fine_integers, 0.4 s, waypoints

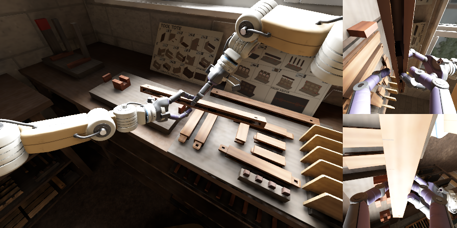R 519 -165 151, -4 53 -85, -76 53 37, 38, tips 0 -27 145, 0 27 145. L 505 -136 148, 33 -93 -16, 18 -11 98, 39, tips 0 27 146, 0 -28 147. Base. Head -8 44. Camera 109 -12 501, 70 -10 -70, -14 -99 0
51879,-16455,15071,-12152,25699,7662,3784,0,-2697,14524,0,2746,14542,50513,-13602,14763,16862,4150,1522,3853,0,2732,14640,0,-2781,14652,0,0,0,-1375,7747

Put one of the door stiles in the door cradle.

51873,-16509,15154,-12154,25699,7665,2284,0,560,13049,0,-1884,12084,50901,-14679,14553,16871,4106,1589,2213,0,1763,14639,0,-1986,14651,1,-2,0,-1376,7747
